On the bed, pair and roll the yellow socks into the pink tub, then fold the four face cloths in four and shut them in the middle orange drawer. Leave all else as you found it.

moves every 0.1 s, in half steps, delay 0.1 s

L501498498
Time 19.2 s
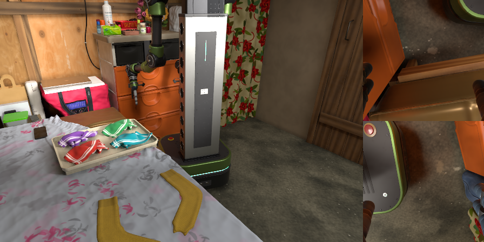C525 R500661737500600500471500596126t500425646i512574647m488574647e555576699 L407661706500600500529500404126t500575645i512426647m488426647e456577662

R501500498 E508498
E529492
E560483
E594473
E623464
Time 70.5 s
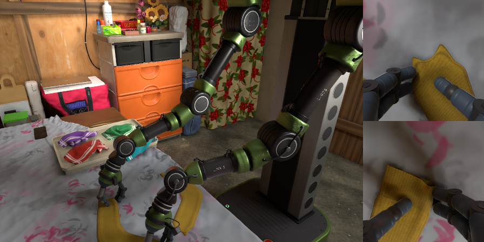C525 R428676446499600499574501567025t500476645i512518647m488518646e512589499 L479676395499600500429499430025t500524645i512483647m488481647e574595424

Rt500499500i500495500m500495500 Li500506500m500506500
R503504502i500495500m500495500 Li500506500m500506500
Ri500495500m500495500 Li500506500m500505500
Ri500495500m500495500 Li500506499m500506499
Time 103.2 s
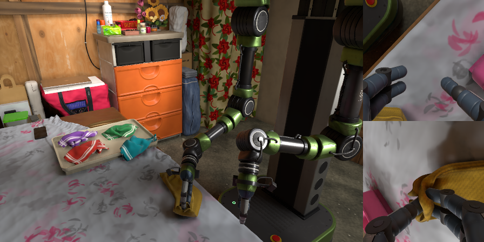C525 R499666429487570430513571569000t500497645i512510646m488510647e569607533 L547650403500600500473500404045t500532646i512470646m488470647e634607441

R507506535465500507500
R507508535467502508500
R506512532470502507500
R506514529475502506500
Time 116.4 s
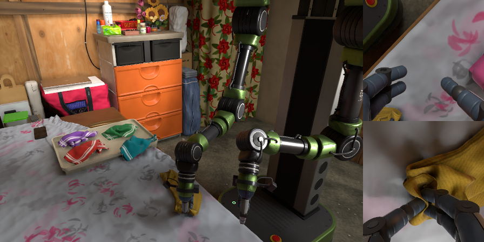C525 R502673433504599515519484597000t500493644i512505647m488506647e554603511 L547650403500600500473500404045t500532646i512470646m488470647e634607441

R500486507463500508500
R501488510463500508500
R503488511464500509500
R502488513464500509500
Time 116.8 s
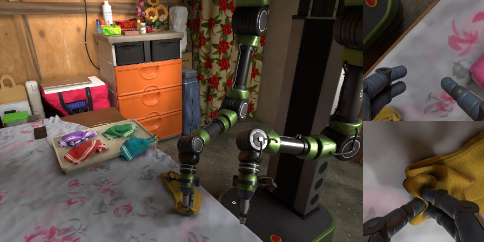C525 R502671434500600495519505598000t500493644i512505647m488506647e560606521 L547650403500600500473500404045t500532646i512470646m488470647e634607441

R503486514464500509500
R502488515463500508500
R502490515463500508500
R502492515463500508500
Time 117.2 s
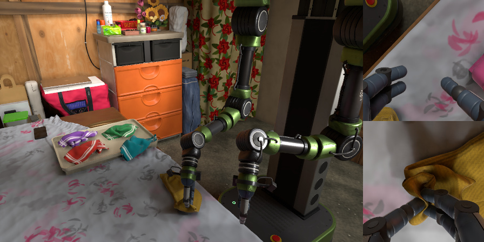C525 R503669435496597475518526595000t500493644i512505647m488506647e566607529 L547650403500600500473500404045t500532646i512470646m488470647e634607441

R504494516463500508500
R505496519463500508500
R504498521463500508500
R502500520464500509500
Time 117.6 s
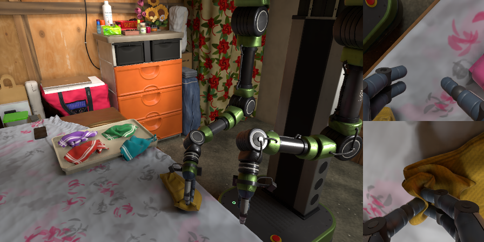C525 R503668438492589455516545588000t500493644i512505647m488505647e572607535 L547650403500600500473500404045t500532646i512470646m488470647e634607441

R504502521464502509500
R504502521464502509500
R505500522463500508500
R504500524463500508500
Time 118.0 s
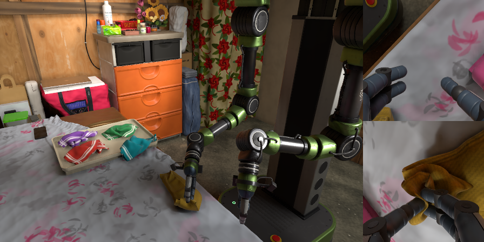C525 R504668441489578439514562577000t500493644i512505647m488505647e576606538 L547650403500600500473500404045t500532646i512470646m488470647e634607441

R504500524463500508500
R503502523463500508500
R503506523463502508500
R502508524465502507500
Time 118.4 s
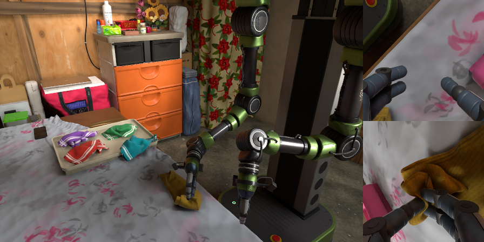C525 R504669444487563424512577562000t500493644i512505647m488505647e578606538 L547650403500600500473500404045t500532646i512470646m488470647e634607441

R502510524468502506500
R504508521473500507500
R502508515478500505500
R503504511486500503500
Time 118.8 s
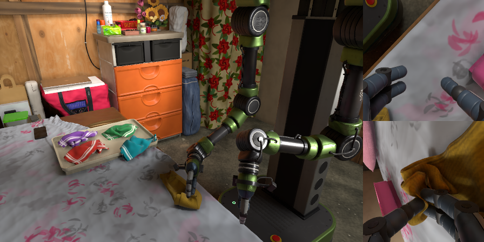C525 R504670447484550415509587549000t500493644i512504647m488505647e576607536 L547650403500600500473500404045t500532646i512470646m488470647e634607441

R501502505
hold
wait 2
R501500503
R503500507
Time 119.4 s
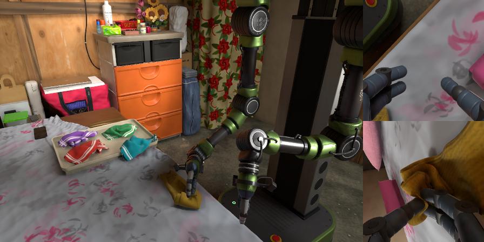C525 R504670448484547413509588546000t500493644i512504647m488505647e575607536 L547650404500600500473500404045t500532646i512470646m488470647e634607441

R503502511
R505502515503500499500
R503502518
R505502519504500500500
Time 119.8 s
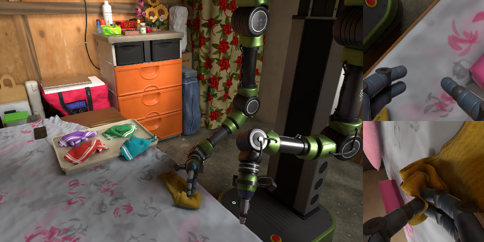C525 R504671449484548414509588547000t500493644i512504647m488505647e576607536 L547650404500600500473500404045t500532646i512470646m488470647e634607441

R504502516
R504502512503500499500
hold
R502500504
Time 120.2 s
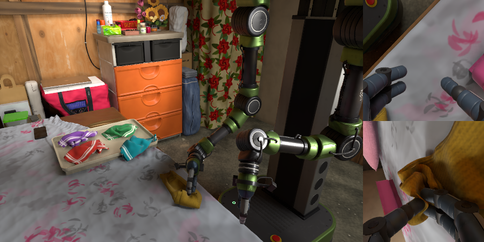C525 R505671452484549414509587548000t500493644i512504647m488505647e578606537 L547650403500600500473500404045t500532646i512470646m488470647e634607441

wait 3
Rt500522487i500480488m500481489
R501496503t500508495i500494495m500494495
Rt500492500i500510498m500509499
R501496503t500486501i500515499m500514500
R501496503502500501500t500483503i500516500m500515501
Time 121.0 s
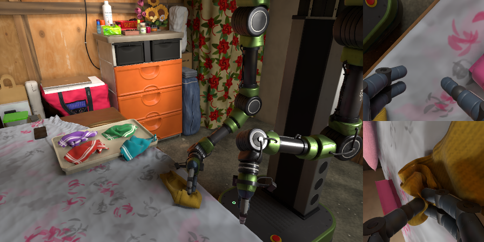C525 R505671452484550415509587549000t500491643i512508646m488509645e578606537 L547650403500600500473500404045t500532646i512470646m488470647e634607441

R501496503t500489502i500514501m500511501
Rt500496501i500511501m500504501
R501498505
R503498511t500501500
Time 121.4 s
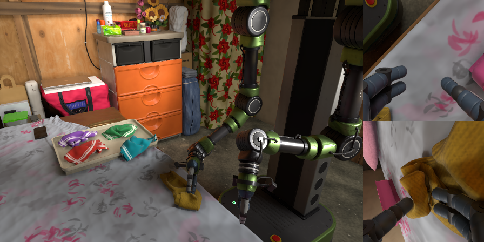C525 R505670453484550415509587549025t500478646i512521646m488521647e579606537 L547650403500600500473500404045t500532646i512470646m488470647e634607441

R504498516503502499500
R506498525505502499500
R509494531508500498500i500504501
R510490537511500497500
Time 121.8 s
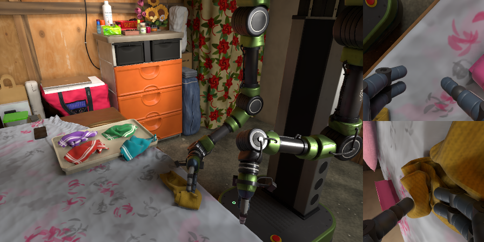C525 R505670455484552416510586551025t500479646i512522646m488520647e582606538 L547650403500600500473500404045t500532646i512470646m488470647e634607441

R509484538515500498500i500503501
R508478533524500496500i500501501
R507472527529500494500i500499501
R505466522535500493500i500496500
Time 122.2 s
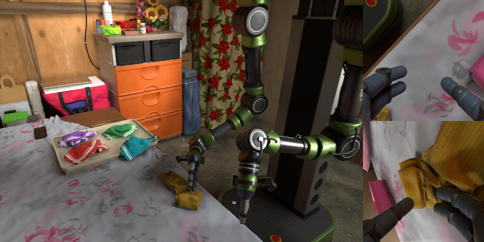C525 R507668461485560421511580559027t500479646i512525647m488520647e588605539 L547650404500600500473500404045t500532646i512470646m488470647e634607441

R503464518535500493500
R502466513529500494500i500496499
R502472508522500495500
R501482503513502498500
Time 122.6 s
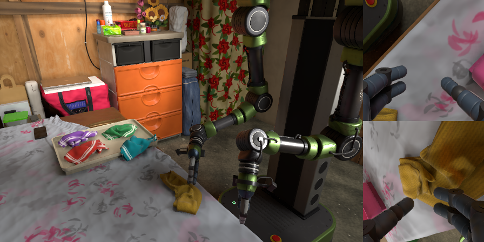C525 R507663464488574434513567573025t500479646i512521647m488520647e593603541 L547650404500600500473500404045t500532646i512470646m488470647e634607441

hold
hold
hold
R502498501
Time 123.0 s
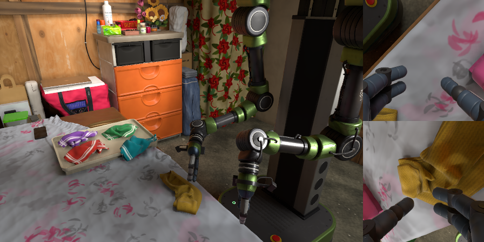C525 R507662464487576437514564575024t500479646i512520647m488520647e593603542 L547650404500600500473500404045t500532646i512470646m488470647e634607441

hold
R500496496504498498500t500494500i500506500m500506500
R498494487511498497500
R495490474519498495500
R495486462526500495500
R491484453535500493500
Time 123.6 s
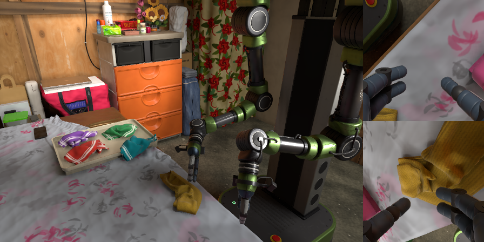C525 R507661462490581442515559579035t500473646i512526647m488526647e590604543 L547650404500600500473500404045t500532646i512470646m488470647e634607441

R489484444539500493500
R489486442542500493500
R487488441545500492500
R489492442545500492500
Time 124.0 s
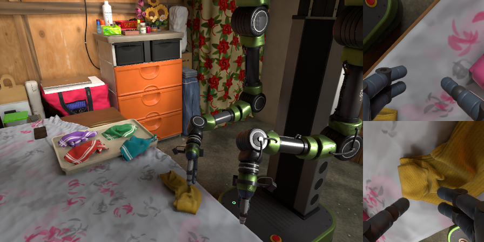C525 R505659454493592461516540590036t500473646i512526647m488526647e580606541 L547650404500600500473500404045t500532646i512470646m488470647e634607441

R489496444546500490500
R489502444546502490500
R488508446545502492500
R490514447545502492500
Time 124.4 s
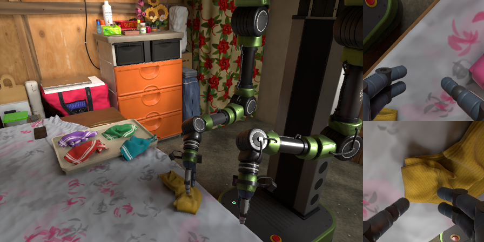C525 R504660445498599486518515597036t500473646i512526647m488526647e567607530 L547650403500600500473500404045t500532646i512470646m488470647e634607441

R491518450545500492500
R491524453543500491500
R493532458540500492500
R495534466535500493500
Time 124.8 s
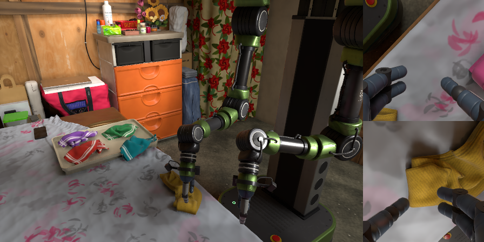C525 R502663437502599510518489598036t500473646i512526647m488526647e556604515 L547650403500600500473500404045t500532646i512470646m488470647e634607441

R497534477526500495500
R498526487517500499500
hold
R501506498503500499500
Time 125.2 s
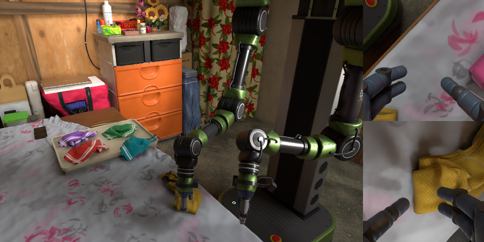C525 R502669434505597525518474595036t500473646i512526647m488526647e551602507 L547650403500600500473500404045t500532646i512470646m488470647e634607441

hold
hold
hold
R499502502t500505500i500496500m500495500
R499506502t500504499i500497499m500496499
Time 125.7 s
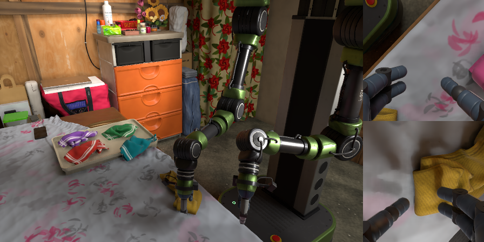C525 R502669434505597526518474595036t500473646i512526647m488526647e551601507 L547650403500600500473500404045t500532646i512470646m488470647e634607441

R498510503t500513496i500490498m500489497
R496512502502500501500t500503499i500498499m500497499
R496514502t500510497i500493498m500492498
R495516504t500496502i500502501m500502501
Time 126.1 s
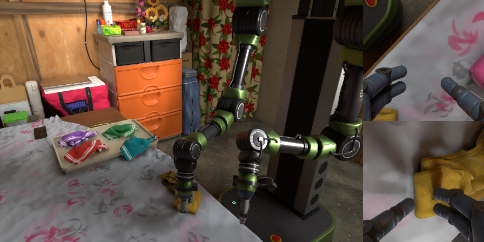C525 R501671434505596526518473595020t500482644i512520645m488519645e551601506 L547650403500600500473500404045t500532646i512470646m488470647e634607441

R497516505i500501501
R495516504
R496514502
R498510503
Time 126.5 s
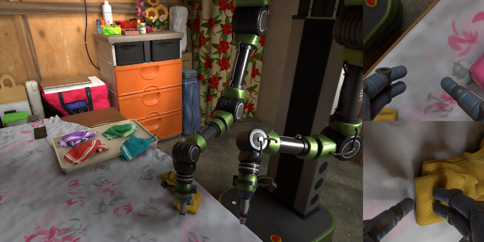C525 R500674434505596527518473595024t500478645i512520646m488520646e550601506 L547650403500600500473500404045t500532646i512470646m488470647e634607441

R499506502500500500500
hold
hold
hold
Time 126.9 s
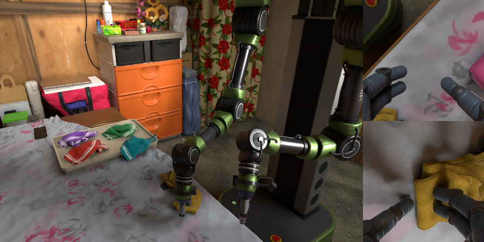C525 R500675435505596526518473595025t500478645i512520646m488520646e550601506 L547650403500600500473500404045t500532646i512470646m488470647e634607441

hold
hold
R501502503
hold
R501504503
Rt500499501
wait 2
R501502505503500499500t500504500i500496500m500496500
R501504505508500498500t500505500
R502504508511500497500m500496500
R503502507513500498500t500504500i500496500m500496500
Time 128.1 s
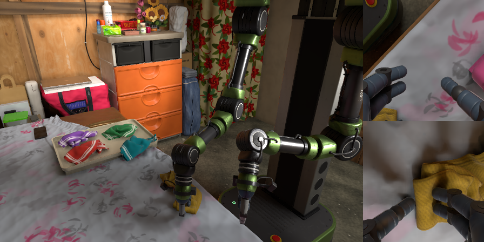C525 R500675435505596528517471594017t500483645i512518646m488517646e549600505 L547650403500600500473500404045t500532646i512470646m488470647e634607441

R503500507511500497500t500504500i500496500m500496500
R503500507513500498500m500496500
R501500505511500497500t500504500i500496500m500496500
R501502505511500497500t500504500i500496500m500496500
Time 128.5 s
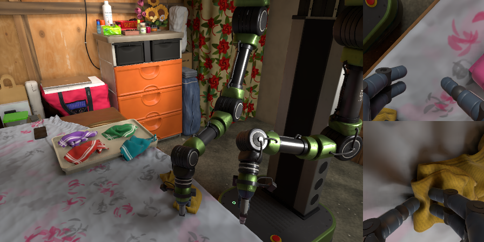C525 R500675436506594535517465592009t500487645i512514646m488513646e548599502 L547650403500600500473500404045t500532646i512470646m488470647e634607441

R500502507511500497500m500496500
R502504508513500498500t500504500i500496500m500496500
R503504507510500499500t500504500i500496500m500496500
Rt500504500i500496500m500496500
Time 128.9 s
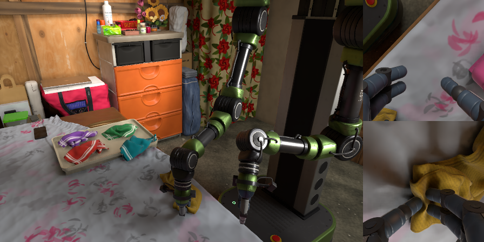C525 R500675437508591541517459590003t500490645i512511646m488510646e546598499 L547650403500600500473500404045t500532646i512470646m488470647e634607441

R501502505t500505500i500495500m500495500
Rt500499500i500494500m500494500
Rt500499500m500494500
R501502503i500493499m500493499
R501502503i500492499m500493499
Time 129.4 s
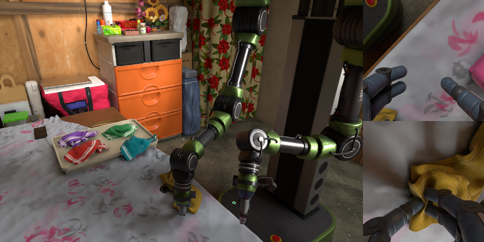C525 R500675437508590542517457589000t500489646i512507648m488506648e546598499 L547650403500600500473500404045t500532646i512470646m488470647e634607441

Rt500507497i500494497m500493497
Rt500518492i500486493m500485493
Rt500527484i500478487m500478487
Rt500529482i500477487m500476486
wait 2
R501498503495500501500
R501498503487500502500
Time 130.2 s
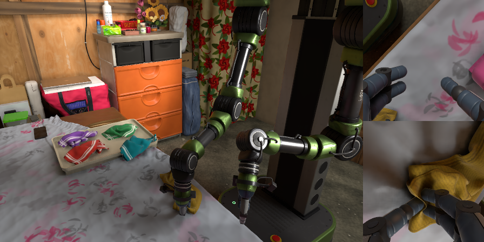C525 R500675437508590542517457589000t500492645i512505647m488505647e546598499 L547650403500600500473500404045t500532646i512470646m488470647e634607441

R501494505479500504500
R501490505474500505500
R502486508468500506500
R502482508463500508500
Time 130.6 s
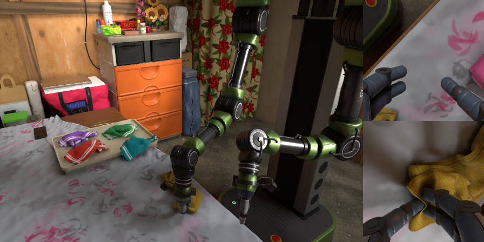C525 R500674437506594532517467593000t500492645i512505647m488505647e550601506 L547650403500600500473500404045t500532646i512470646m488470647e634607441

R503482511463500508500
R504480512460500508500
R503480514463500508500
R503478518461502507500
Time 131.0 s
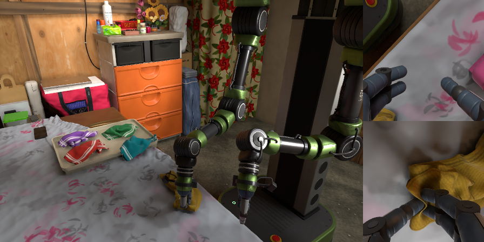C525 R501672438503599512518488598000t500492645i512505647m488504647e557605518 L547650403500600500473500404045t500532646i512470646m488470647e634607441

R504478521463500508500
R506480525460500508500
R506484525462500509500
R505488526463500508500
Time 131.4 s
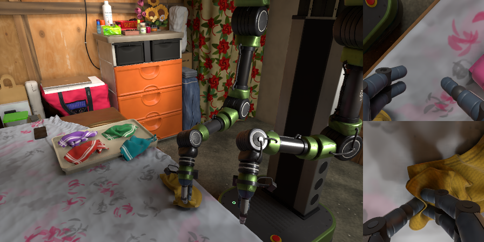C525 R501668441499600490518510598000t500492645i512505646m488504647e565607528 L547650403500600500473500404045t500532646i512470646m488470647e634607441

R506492529463498508500
R506496529461496507500
R507498530464494506500
R506498529465494507500
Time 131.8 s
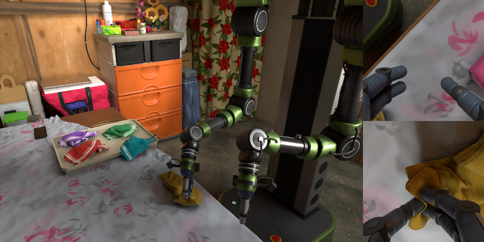C525 R502667445496595470516531594000t500492645i512504646m488504647e572607536 L547650403500600500473500404045t500532646i512470646m488470647e634607441

R505498526471494506500
R503500523478496505500
R501498514486498503500
hold
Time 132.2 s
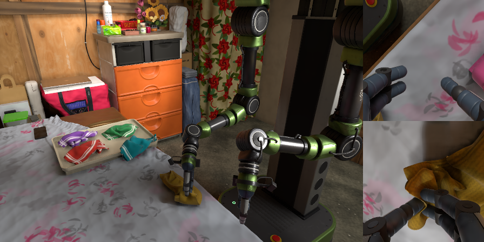C525 R502667449494589455512545588000t500492645i512504646m488504647e577606538 L547650404500600500473500404045t500532646i512470646m488470647e634607441

hold
hold
hold
R502500504496498500500
R503500511493496500500
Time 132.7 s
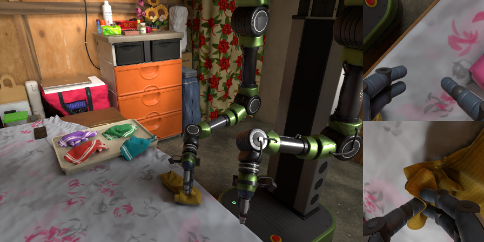C525 R502667449494588453512547587000t500492645i512504646m488504647e577606538 L547650403500600500473500404045t500532646i512470646m488470647e634607441

R503502518487494502500
R503502523483492501500
R502504527480490502500
R501504529477488503500
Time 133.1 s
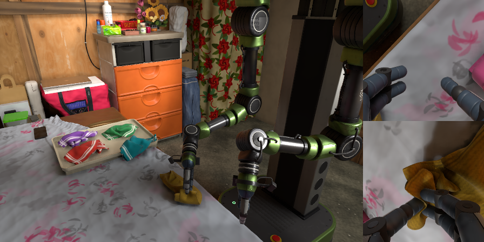C525 R503667452495585447509553584000t500492645i512504646m488504647e579606538 L547650404500600500473500404045t500532646i512470646m488470647e634607441

R501508529477488503500
R499508528480488502500
R498512527486488501500
R497512524488488500500
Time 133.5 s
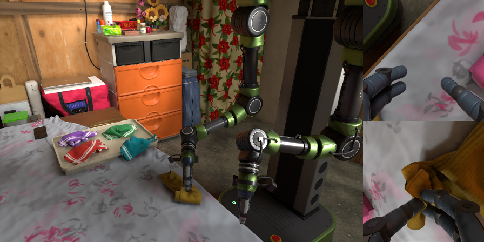C525 R503668456498578437503563578000t500492645i512504646m488504647e578606536 L547650404500600500473500404045t500532646i512470646m488470647e634607441

R497512520490490501500
R499510513
R499506509496496500500
hold
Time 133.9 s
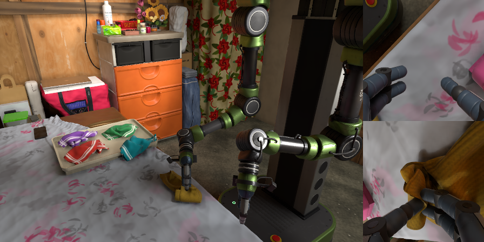C525 R502670459501574433499567574000t500492645i512504646m488504647e576607535 L547650403500600500473500404045t500532646i512470646m488470647e634607441

hold
hold
hold
R501502503t500524486i500481490m500480489
R501504503501500503500t500511493i500493495m500493495
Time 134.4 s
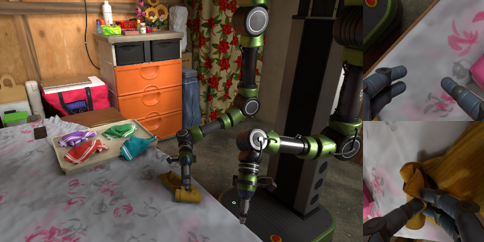C525 R502670459502574433498567574000t500492645i512504646m488504647e576607535 L547650404500600500473500404045t500532646i512470646m488470647e634607441

R501502505t500496499i500507499m500508499
R501500505t500490501i500512501m500513500
R500496507t500488501i500514501m500514500
R500494507i500510501m500510501
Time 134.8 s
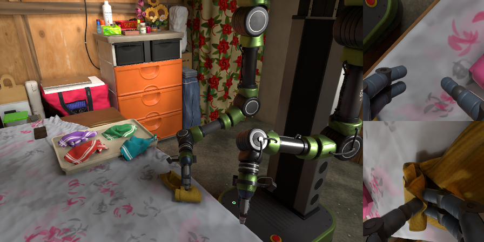C525 R502671460501574433498567574007t500487645i512511646m488511646e576607535 L547650404500600500473500404045t500532646i512470646m488470647e634607441

R500494507t500497500i500504500m500504500
R503494507
R502494508503500499500m500499500
R502492513507500500500i500499500
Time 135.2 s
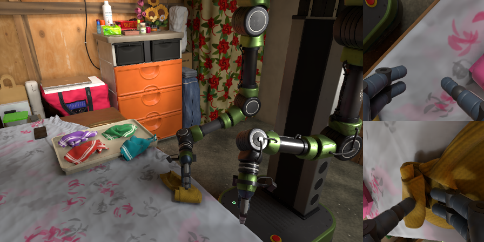C525 R502670461501574433498567574019t500481645i512518646m488518646e577607535 L547650404500600500473500404045t500532646i512470646m488470647e634607441

R501488517510500499500
R502484520514500499500
R500478519519500500500
R500472516525500501500
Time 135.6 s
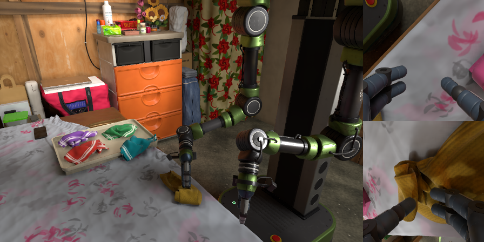C525 R502668464502578438498562578018t500482645i512517646m488517646e579606536 L547650404500600500473500404045t500532646i512470646m488470647e634607441

R500468512529500502500
R501464510531502500500
R501464505529500502500
R501466503525500501500
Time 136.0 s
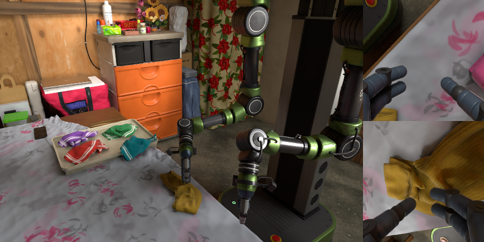C525 R502664466501587451498549587018t500482645i512517646m488517646e581606537 L547650404500600500473500404045t500532646i512470646m488470647e634607441

R502472501521500501500
R500478500516500500500
R500486500
hold
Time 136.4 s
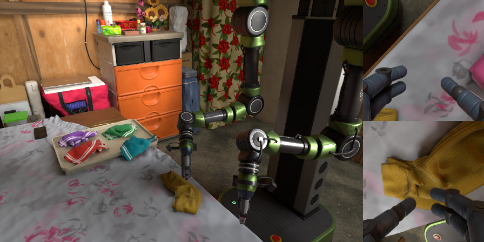C525 R502660467500592461498539592018t500482645i512517646m488517646e580606537 L547650403500600500473500404045t500532646i512470646m488470647e634607441

R502496501
hold
hold
hold
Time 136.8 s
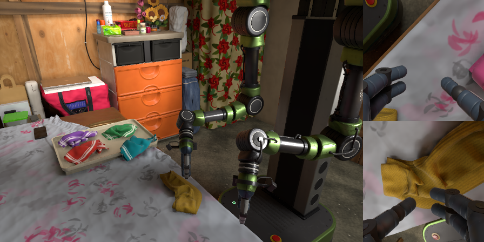C525 R502659467501593462497538593018t500482645i512517646m488517646e580606537 L547650404500600500473500404045t500532646i512470646m488470647e634607441

R503500495500502500500
R503500488503504499500
R505502480503506499500
R506504471502506501500
R506508466502508501500
